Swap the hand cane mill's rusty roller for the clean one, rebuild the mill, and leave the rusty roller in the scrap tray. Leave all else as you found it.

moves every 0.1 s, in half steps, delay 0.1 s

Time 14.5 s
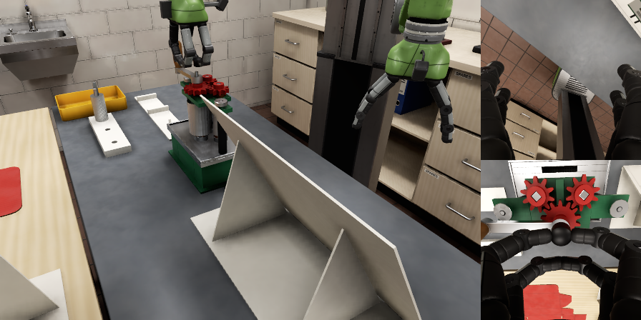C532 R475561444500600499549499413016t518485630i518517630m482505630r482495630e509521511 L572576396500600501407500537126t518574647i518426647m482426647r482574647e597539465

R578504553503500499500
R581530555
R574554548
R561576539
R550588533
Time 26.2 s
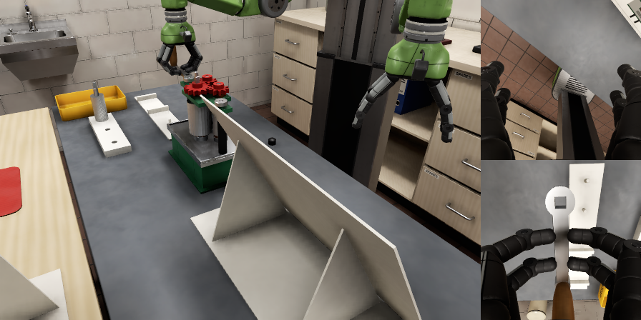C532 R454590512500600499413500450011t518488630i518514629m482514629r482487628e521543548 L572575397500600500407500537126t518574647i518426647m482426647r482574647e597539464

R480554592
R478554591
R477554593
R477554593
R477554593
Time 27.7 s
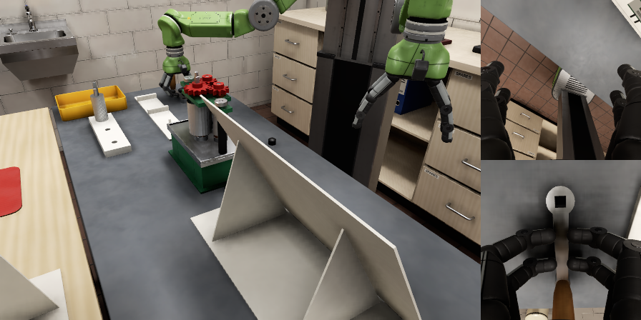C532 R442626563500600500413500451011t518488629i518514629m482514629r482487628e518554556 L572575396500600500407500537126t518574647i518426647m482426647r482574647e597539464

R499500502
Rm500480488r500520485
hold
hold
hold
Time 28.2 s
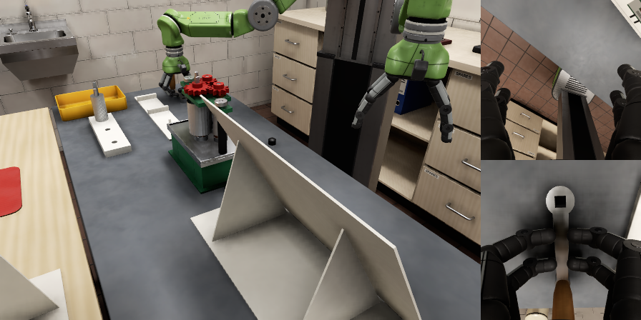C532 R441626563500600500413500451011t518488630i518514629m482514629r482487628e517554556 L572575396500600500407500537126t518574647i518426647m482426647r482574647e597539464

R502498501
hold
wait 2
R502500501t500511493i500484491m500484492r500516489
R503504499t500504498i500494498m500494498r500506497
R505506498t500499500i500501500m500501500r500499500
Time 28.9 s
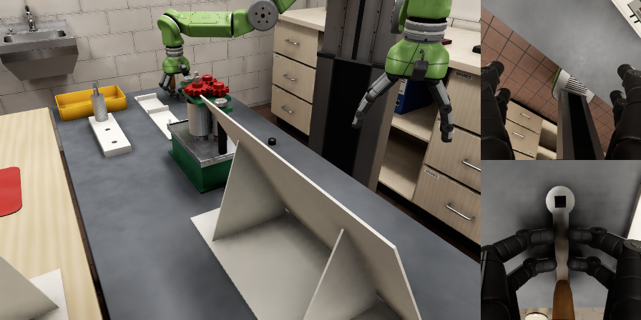C532 R441626563500600500413500451010t518488630i518514629m482514629r482487629e518554556 L572575396500600500407500537126t518574647i518426647m482426647r482574647e597539464

R505508498t500498500
Rt500497500i500502500m500502500r500498500
Rt500497500i500503500m500503500r500497500
Rt500494501i500505501m500506501r500494501
Ri500506501m500506501r500493501
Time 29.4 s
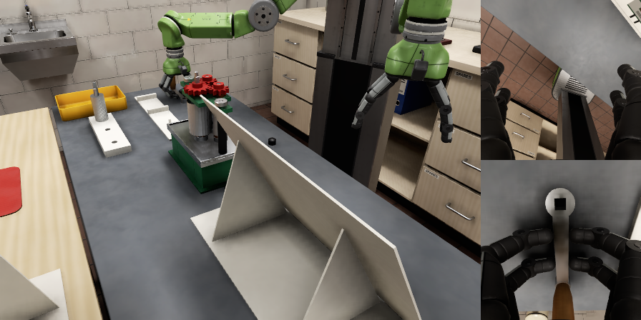C532 R442627563500600500413500451016t518484630i518517629m482517629r482485629e518554556 L572576396500600500407500537126t518574647i518426647m482426647r482574647e597539464

Ri500503501m500503501r500496502
hold
hold
hold
hold
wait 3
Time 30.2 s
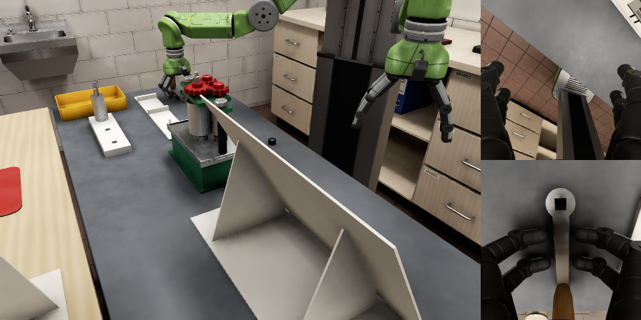C532 R442627563500600500413500451025t518480631i518521630m482521630r482480631e518554556 L572575396500600500407500537126t518574647i518426647m482426647r482574647e597539464

R503498499
hold
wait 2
R502486501t500495500i500505500m500504500r500495500
R503470499500498500500t500493500i500506500m500506500r500493500
R507454479500488500500i500506500
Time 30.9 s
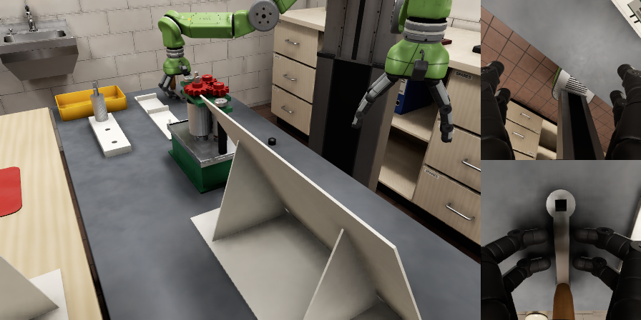C532 R442626562500600500413500451026t518479631i518521630m482521630r482479631e518554556 L572575396500600500407500537126t518574647i518426647m482426647r482574647e597539464

R512446454500478500500
R519442430500470500500
R523442414500466500500
R525444406501464498500
R524446405499464497500
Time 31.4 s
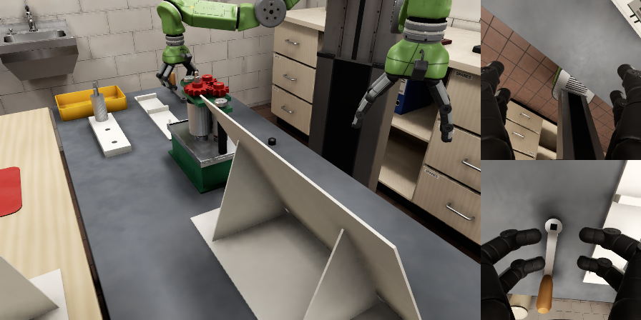C532 R445612549499600500425500434038t518473631i518527630m482527630r482473631e523550554 L572575397500600500407500537126t518574647i518426647m482426647r482574647e597539464

R524446405498466499500
R525446406498466499500
R525444406498464499500
R525444406498464499500e485470482 Le500502500
R525444406499464497500
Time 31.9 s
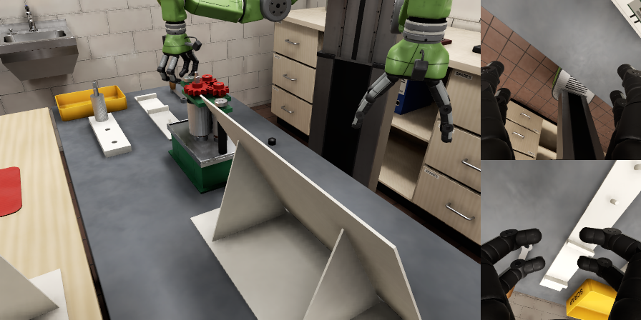C532 R451598524499600501450500413038t518473631i518527630m482527630r482473631e523546551 L572575396500600500407500537126t518574647i518426647m482426647r482574647e597539464

R524444405499466497500
R524446405497466498500
R524444405497464498500
R524444408498464499500
R524444408500466500500e472476452
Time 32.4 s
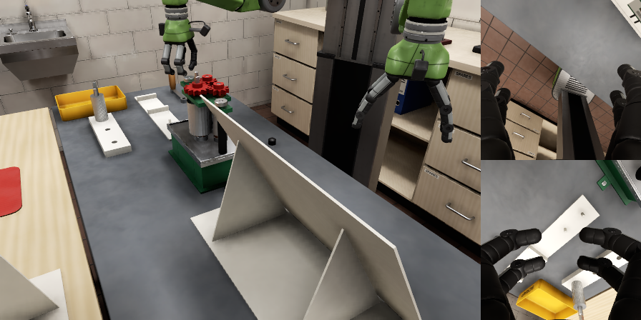C532 R458583498500600500480500402038t518473631i518527630m482527630r482473631e518538544 L572575396500600500407500537126t518574647i518426647m482426647r482574647e597539464

R524444408498466499500e472480448
R524444405498466499500
R524444405498466499500
R525448406498464499500
R526458405497464501500
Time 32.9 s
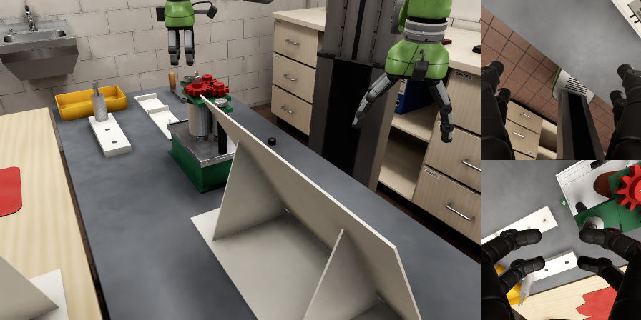C532 R464569473500600501512501401038t518473631i518527630m482527630r482473631e511529529 L572575396500600500407500537126t518574647i518426647m482426647r482574647e597539464

R526470400497464501500
R526486400498466499500e487470429 Le499502497
R524500408498468499500
R516516435497474501500
R507526467497482501500
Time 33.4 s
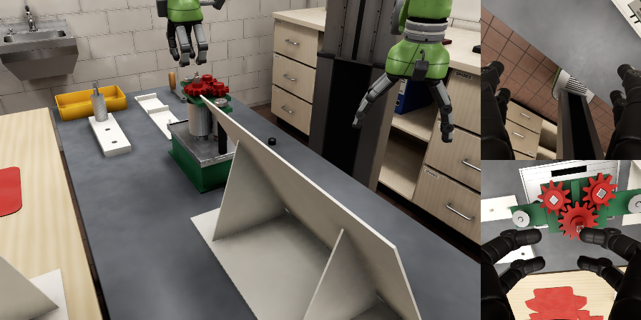C532 R470563447500600502542501409038t518473631i518527630m482527630r482473631e507520511 L572576396500600500407500537126t518574647i518426647m482426647r482574647e597539464

R502520492
R501508503
hold
R500500504497500501500
hold
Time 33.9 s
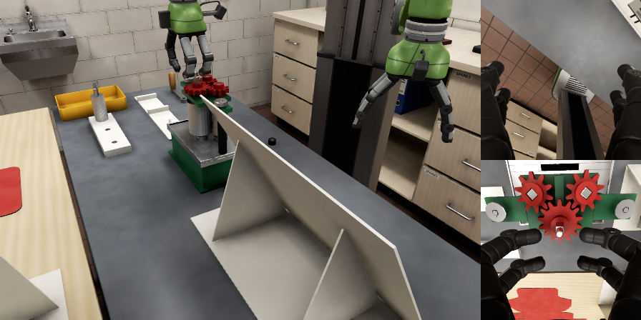C532 R472567442500600501549501413038t518473631i518527630m482527630r482473631e507522508 L572575396500600500407500537126t518574647i518426647m482426647r482574647e597539465

hold
hold
hold
R500498504
R499498506
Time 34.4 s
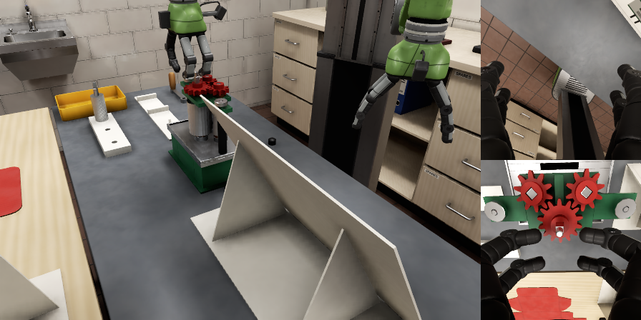C532 R471567442500600500549500413038t518473631i518527630m482527630r482473631e507522509 L572576396500600500407500537126t518574647i518426647m482426647r482574647e597539464

hold
hold
hold
R499516502t500503500i500499500m500499500r500501500
R499532502t500506498i500494498m500495498r500506498
R499538502t500503500i500498500m500498500r500502500
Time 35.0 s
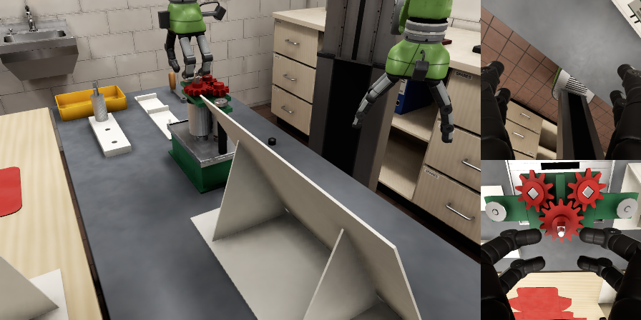C532 R471568442500600500549500413038t518473631i518527630m482527630r482473631e507523509 L572576396500600500407500537126t518574647i518426647m482426647r482574647e597539464

R501532503t500503499i500496499m500496499r500504499
R501518503t500506498i500491496m500490496r500510496
R501506503t500499501i500500501m500500501r500500501
hold
Ri500505503
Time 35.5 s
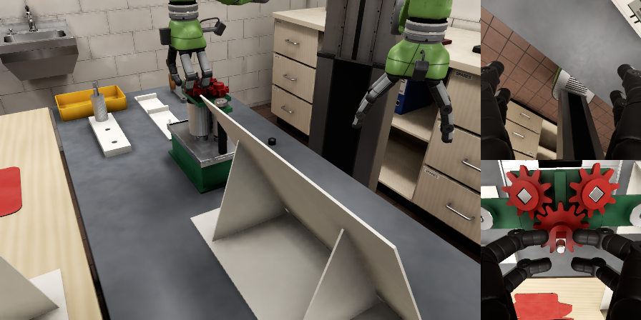C532 R471575442500600500549500413023t518481629i518519628m482518628r482482628e507527509 L572576396500600500407500537126t518574647i518426647m482426647r482574647e597539464

Rr500497501
Rt500503500i500497500m500497500r500503500
Rt500507500i500495500m500495500r500505500
Ri500495500
Ri500495500m500495500r500505500
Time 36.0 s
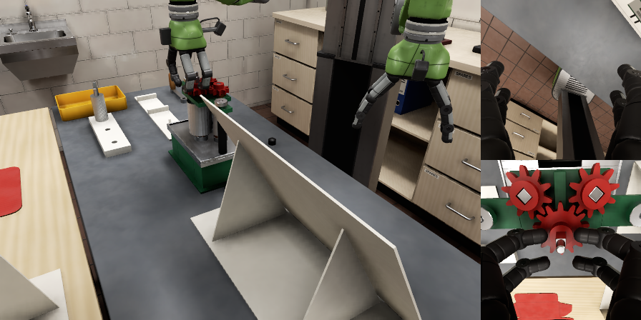C532 R471575442500600500549500413022t518482631i518520631m482519630r482481631e507527509 L572576396500600500407500537126t518574647i518426647m482426647r482574647e597539464

Rt500499500i500495500m500495500r500505500
Rt500497500i500500499r500505500
Ri500501499m500495500r500505500
Rm500495500r500505500
Rm500495500r500505500
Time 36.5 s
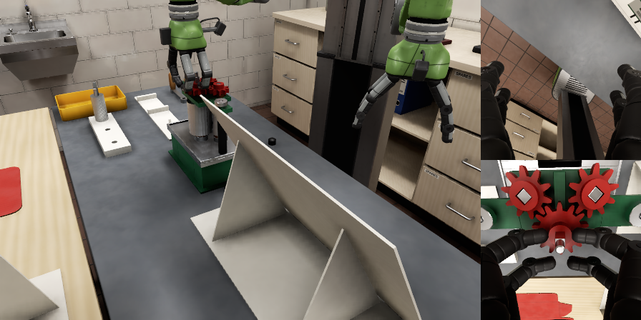C532 R471575442500600500549500413024t518480631i518519630m482514630r482487631e507527509 L572576396500600500407500537126t518574647i518426647m482426647r482574647e597539464

Rm500495500r500505500
Rm500495500r500505499
Rm500495500r500505499
Rm500495500r500504500
Rt500508497i500491497m500493496r500507496
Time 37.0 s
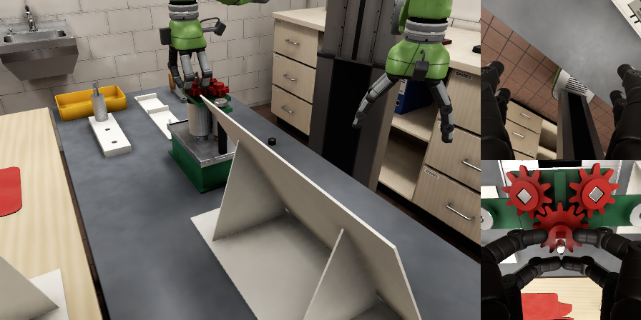C532 R471575442500600500549500413024t518479631i518520630m482507631r482493630e507527509 L572576396500600500407500537126t518574647i518426647m482426647r482574647e597539464

Rt500505500i500498501m500498500r500502500
Rt500507500i500501501m500498500r500502500
Rt500506498i500493497m500492496r500508496
Rt500511493i500483490m500484488r500516488
Rt500514490i500476484m500478482r500522482
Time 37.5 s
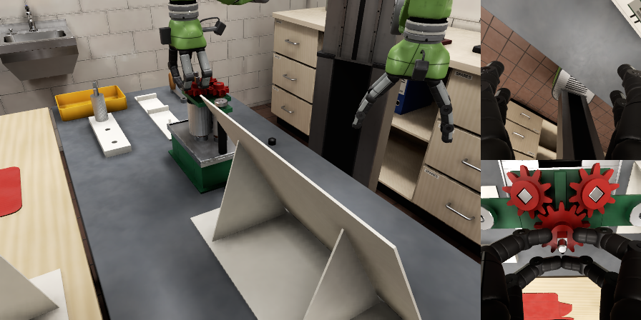C532 R471575442500600500549500413018t518485631i518519630m482506631r482494631e507527509 L572575396500600500407500537126t518574647i518426647m482426647r482574647e597539464

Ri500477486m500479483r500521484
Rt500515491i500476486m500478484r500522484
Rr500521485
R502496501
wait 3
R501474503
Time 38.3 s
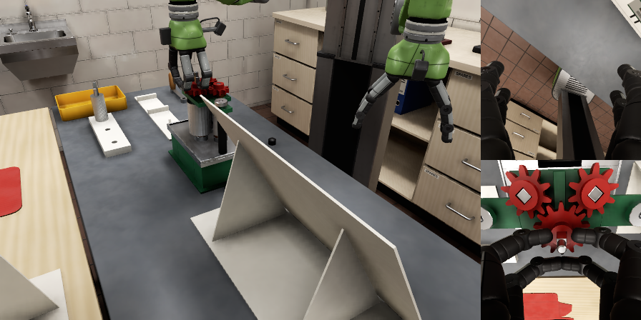C532 R471575442500600500550500413017t518485631i518518630m482505630r482495630e507527509 L572576396500600500407500537126t518574647i518426647m482426647r482574647e597539464

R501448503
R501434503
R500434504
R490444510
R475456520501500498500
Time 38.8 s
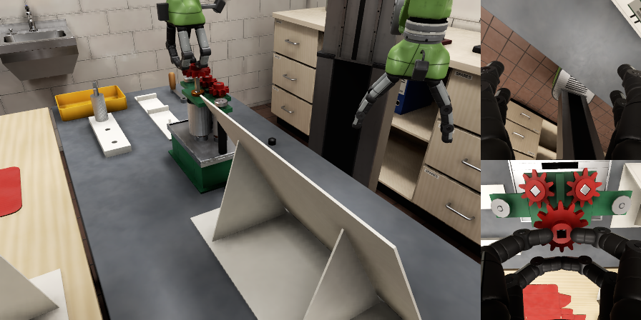C532 R471562442500600499550500413017t518485631i518518631m482505630r482495630e507521508 L572576396500600500407500537126t518574647i518426647m482426647r482574647e597539464

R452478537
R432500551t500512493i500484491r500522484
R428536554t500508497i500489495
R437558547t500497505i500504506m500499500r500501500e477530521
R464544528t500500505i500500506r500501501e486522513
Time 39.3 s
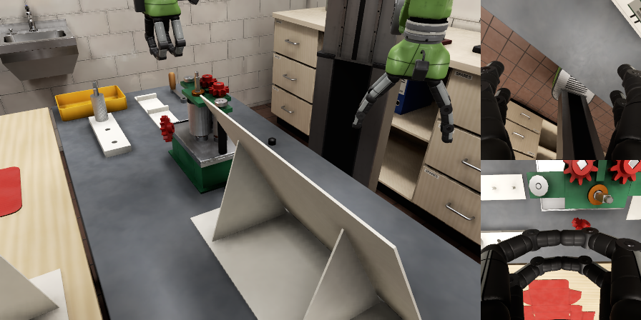C532 R455565453501600500550500413000t518494627i518506626m482505630r482495630e500520513 L572575396500600500407500537126t518574647i518426647m482426647r482574647e597539464

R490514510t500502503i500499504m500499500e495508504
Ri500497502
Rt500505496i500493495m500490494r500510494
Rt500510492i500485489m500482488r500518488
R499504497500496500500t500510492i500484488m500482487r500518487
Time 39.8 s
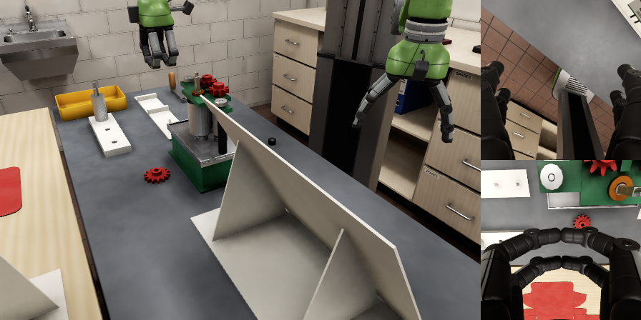C532 R453566454500600500550500413000t518495631i518506630m482506631r482495631e500521514 L572576396500600500407500537126t518574647i518426647m482426647r482574647e597539464

R493520480500482500500t500501497i500495495m500493493r500507493
R488538456500468500500t500487501i500512500m500511498r500489498
R484554434500454500500t500479503i500521502m500521500r500479500
R482564421497444501500t500480503
R482568418497440501500
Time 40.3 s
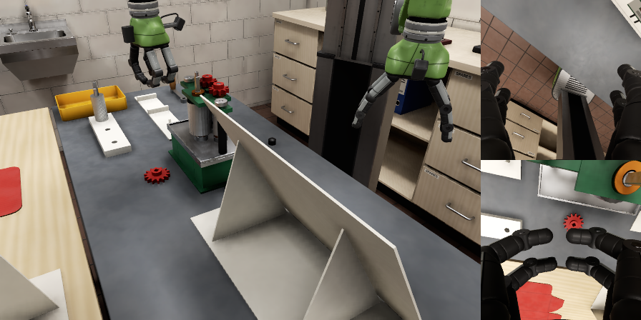C532 R450576444501600501571500429021t518480631i518518630m482517630r482483630e496521507 L572575396500600500407500537126t518574647i518426647m482426647r482574647e597539464

R483564424496444503500i500506500r500494500
R487548438496454503500
R492532457495468502500t500500499
R496514479495484502500
Rt500501499
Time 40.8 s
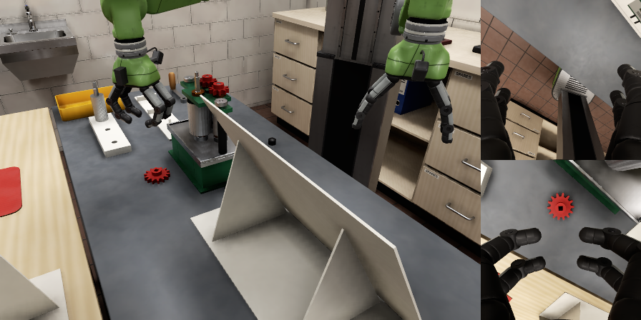C532 R447590427501600501593499463039t518472632i518527631m482526631r482473631e489514491 L572576396500600500407500537126t518574647i518426647m482426647r482574647e597539465

hold
hold
hold
hold
R503504504 L501504503
R502516505e500520500 L501516503e497518496
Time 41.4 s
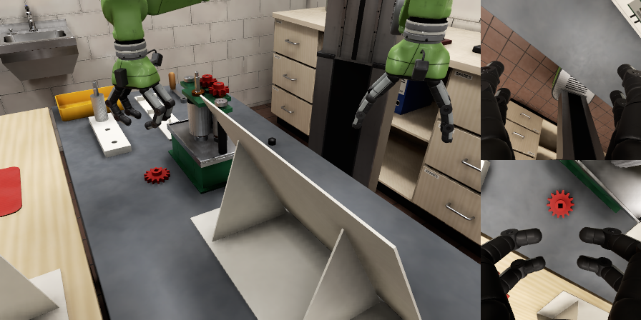C532 R446590427500600500593500463038t518473631i518527631m482527631r482473630e489514491 L572576396500600500407500537126t518574647i518426647m482426647r482574647e597540465

R502530505e500536500 L501530503e497534496
R502544505e499542497 L501544503e497546496
R501552503e498542495 L499552502e499552497
R501552503e497544496 L499552502e499552497
R501544503e499544497 L502546501e499548497
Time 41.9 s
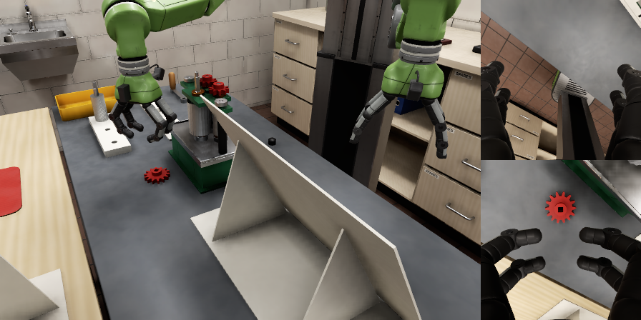C532 R446599427500600500593500463038t518473631i518527631m482527631r482473630e489523491 L572585396500600500407500537126t518574647i518426647m482426647r482574647e597549465

R503542504e499544497 L503544504e499546497
R504544505e499544497 L503544504e499546497
R503542504e499542497 L501542503e497544496
R503540504e499542497 L499540502e497542496
R500532504e500540500 L499534502e497536496
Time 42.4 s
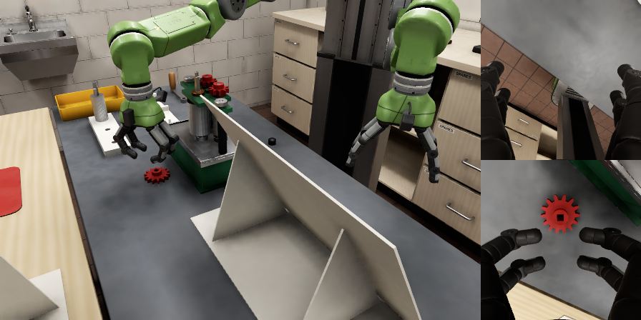C532 R446613427500600500593500463038t518473631i518527631m482527631r482473630e489537490 L572599396500600500407500537126t518574647i518426647m482426647r482574647e597563465

R502520505e499530497 L501520503e498526495
Re497512498 Le497512496
hold
hold
hold
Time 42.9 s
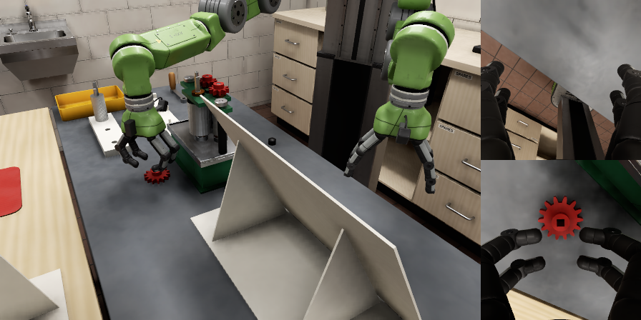C532 R446617427500600500593500463038t518473631i518527631m482527631r482473630e489542491 L572602396500600500407500537126t518574647i518426647m482426647r482574647e597566464

hold
R503516504i500499500m500499500r500501500
R502534505499500502500t500504499i500493498m500493498r500507498
R503542506t500502500i500498500m500498500r500502500
R502538505t500504498i500494498m500494498r500506498
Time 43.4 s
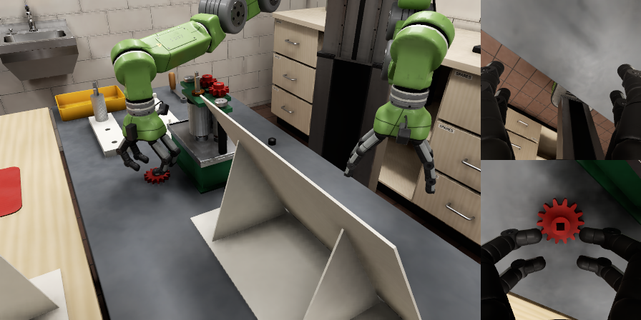C532 R446620427500600500593500463036t518474631i518526630m482525631r482475630e489543491 L572603396500600500407500537126t518574647i518426647m482426647r482574647e597567464

R503522504t500509496i500488495m500488494r500512495
Rt500500499i500498500m500498500r500502500
Rt500498502i500504502m500505502r500496502
Rt500495503i500508504m500508504
Ri500505502
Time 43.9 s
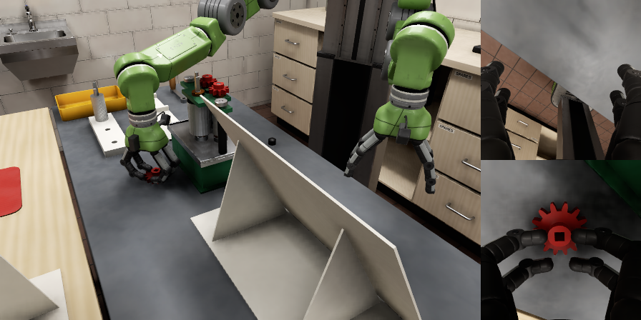C532 R447626427500600500593500463026t518478629i518520629m482519629r482481629e488543490 L572603396500600500407500537126t518574647i518426647m482426647r482574647e597567464

R502498505
R501498507m500501500
R502498508
hold
hold
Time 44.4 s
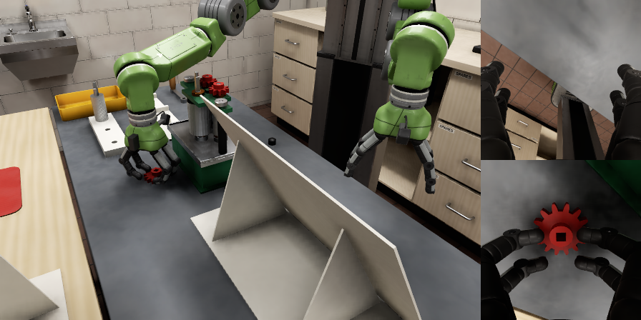C532 R446626427500600500593500463033t518476631i518524631m482524631r482477630e489544490 L572603396500600500407500537126t518574647i518426647m482426647r482574647e597567464

hold
Rt500504500i500497500m500497500r500502500
Rt500506500i500495500m500495500r500505500
Ri500495500
Rt500503500i500495500m500495500r500505500
Rt500502500i500495500m500495500r500505500
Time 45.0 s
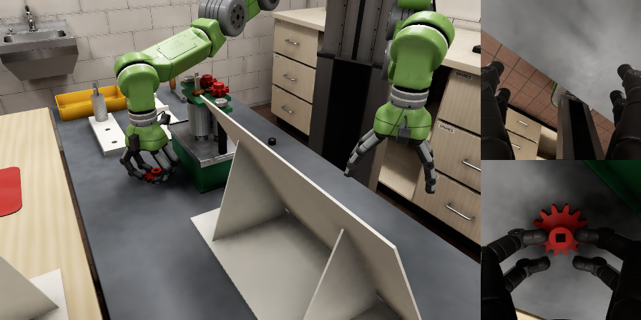C532 R446626428500600500593500463023t518481631i518520631m482520631r482481630e489544490 L572603396500600500407500537126t518574647i518426647m482426647r482574647e597567464

Rt500502500i500495500m500495500r500505500
Rt500498499i500500499m500495500r500505500
Rm500495500r500505500
Rm500495500r500505500
Rt500499500m500495500r500505500
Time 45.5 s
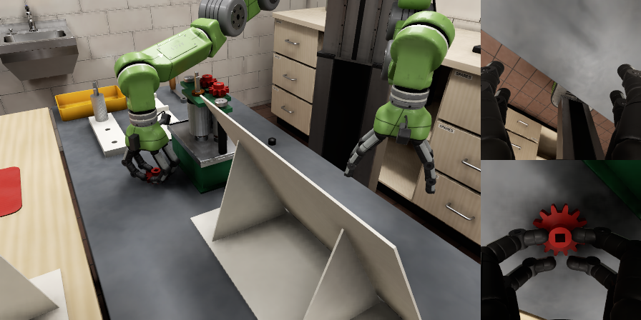C532 R447626428500600500593500463022t518480630i518519631m482513631r482487630e489544490 L572603396500600500407500537126t518574647i518426647m482426647r482574647e597567464

Rm500495500r500505500
Rm500495500r500505500
Rm500495500r500505500
Rt500508498i500492497m500493496r500506496
Rt500513494i500484492m500486489r500513490
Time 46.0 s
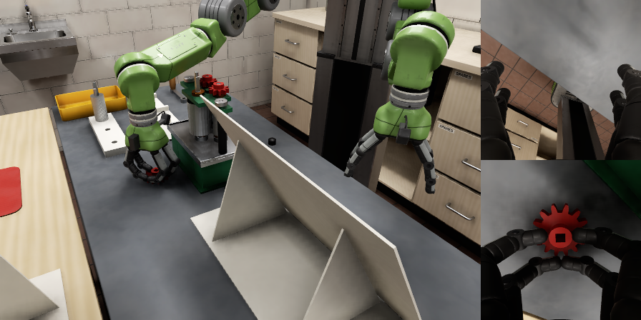C532 R446626428500600500593500463024t518479630i518519630m482507631r482493631e489544490 L572603396500600500407500537126t518574647i518426647m482426647r482574647e597567464

Rt500516491i500478487m500481484r500519484
Rt500514492r500518487
Rt500515492i500478487m500481486r500519487
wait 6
R503494504 L501494503
R503482504e497478496 L501484503e499484497
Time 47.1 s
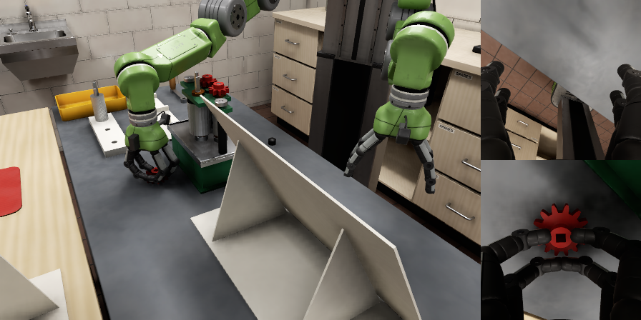C532 R446626428500600500593500463017t518484630i518517630m482505629r482495629e489544490 L572602396500600500407500537126t518574647i518426647m482426647r482574647e597567464

R503466504e497462496 L501468503e499468497
R503450504e499448497 L501454503e497456496
R505442507e500450500 L503446504e497448496
R503434506e500450500 L501438503e497442496
R503440506e499450497 L501442503e497446496
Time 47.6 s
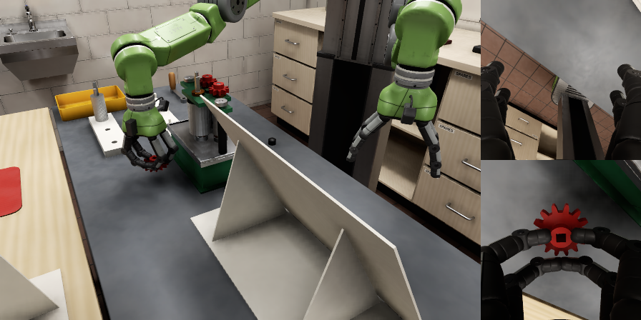C532 R447613427500600499593500463017t518484630i518517630m482505629r482495629e489533491 L572590396500600500407500537126t518574647i518426647m482426647r482574647e597554464

R503448504e497448496 L501450503e497454496
R503454504e497452496 L501456503e497458496
R503454504e497452496 L501458503e497458496
R502456505e497452496 L501458503e497458496
R502462505e496454495 L501462503e497464496
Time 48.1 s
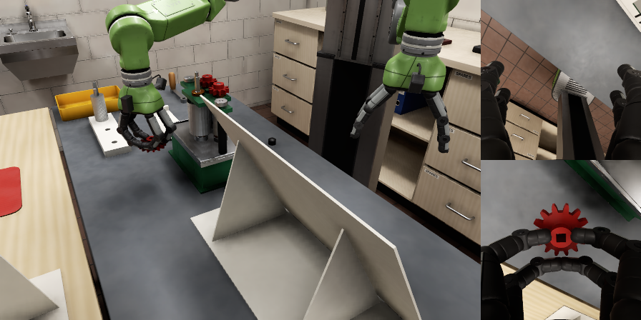C532 R447603427500600500593500463017t518484630i518517630m482505629r482495629e489523491 L572579396500600501407500537126t518574647i518426647m482426647r482574647e597545464

R503474506e497462494 L501476503e497476496
Re498476495
hold
hold
hold
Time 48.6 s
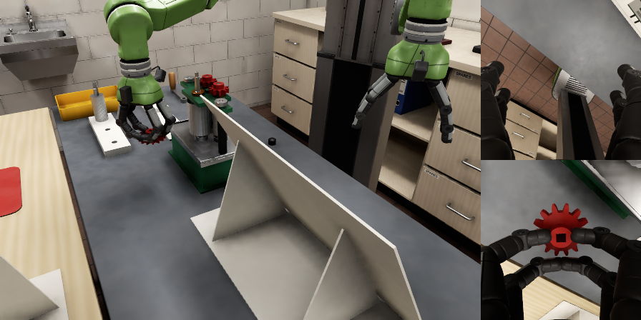C532 R447599428500600500593500463017t518484630i518517630m482505629r482495629e489516490 L572576396500600500407500537126t518574647i518426647m482426647r482574647e597539464

hold
R491504525500508500500
R476514546500518500500e493532528
R463528569500526500500e488548541
R455532580500532500500e485548547
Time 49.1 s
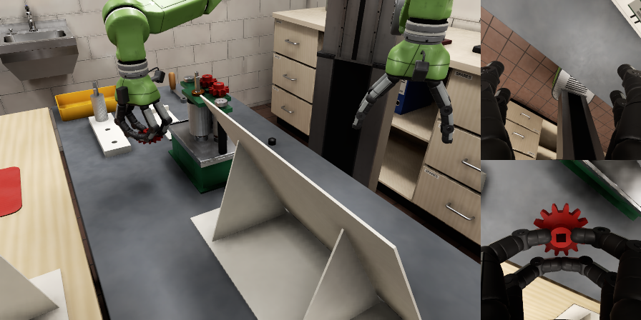C532 R442602435500600500588500453017t518484630i518517630m482505629r482495629e488523496 L572576396500600500407500537126t518574647i518426647m482426647r482574647e597539465

R451536587500534500500
R449536586500534500500
R454536586500536500500
R461536586500536500500
R481536583502534501500
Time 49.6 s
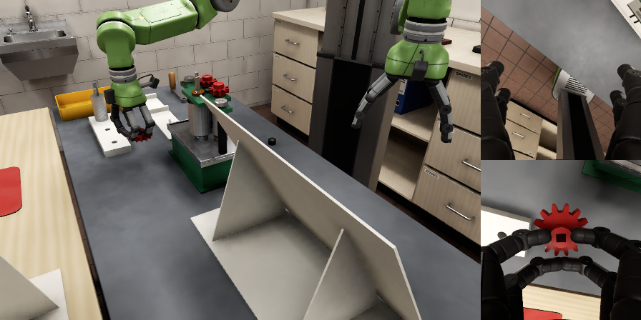C532 R430611455500600499571500430017t518484630i518517630m482505629r482495629e485532507 L572576396500600500407500537126t518574647i518426647m482426647r482574647e597539465

R500534573502532501500
R518536558500530500500
R523538541500524500500 L503498502
R518536521500514500500
R508528507
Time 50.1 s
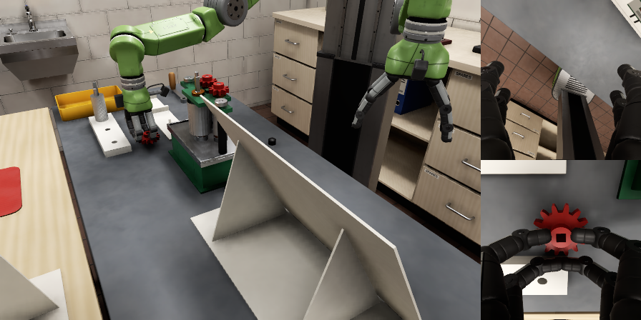C532 R431622470500600500550500414017t518484630i518517630m482505629r482495629e489543519 L572575397500600500407500537126t518574647i518426647m482426647r482574647e597539465

R502512501
R502502501
hold
hold
hold
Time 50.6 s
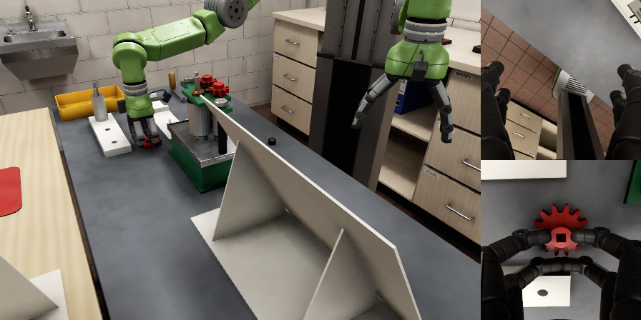C532 R431625470500600500550500413017t518484630i518517630m482505629r482495629e490544519 L572576396500600500407500537126t518574647i518426647m482426647r482574647e597539464

hold
R500498500
R499498497
hold
hold
